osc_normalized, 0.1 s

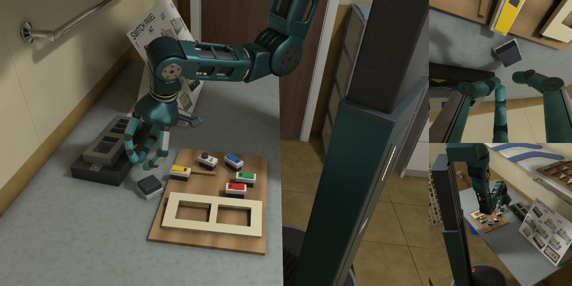R 255 372 76, 8 49 -87, -40 81 42, 15, tips 0 -9 152, 26 15 151, -8 4 153. Base. Camera -264 747 572, 51 -63 -59, -77 -64 2

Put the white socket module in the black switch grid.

[-0.004, 0.002, -0.004, 0.018, 0.010, -0.007, 0.81, 0.000, 0.000, 0.000, 0.000, 0.000, 0.000, 0.000, 0.000, 0.000, 0.000, 0.000, 0.000]
